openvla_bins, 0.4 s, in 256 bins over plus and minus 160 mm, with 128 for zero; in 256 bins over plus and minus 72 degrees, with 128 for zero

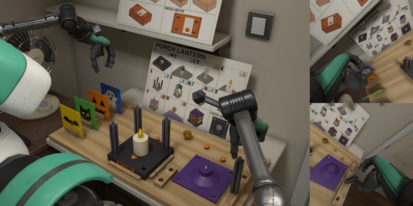R 223 119 815, 1 85 53, 60 -43 68, 40, tips 14 19 125, 24 74 126, 6 75 125, -10 41 66, -22 39 59. L -182 -128 1083, 0 85 52, -61 41 -68, 40, tips 15 -19 124, 24 -74 125, 7 -74 125, -10 -41 66, -21 -39 59. Base. Camera 1556, 0 -86 -52

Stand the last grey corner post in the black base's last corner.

132 132 128 128 128 128 106 128 128 128 128 128 128 128 128 128 128 128 128 128 128 128 128 128 128 128 128 128 106 128 128 128 128 128 128 128 128 128 128 128 128 128 128 128 128 128 128
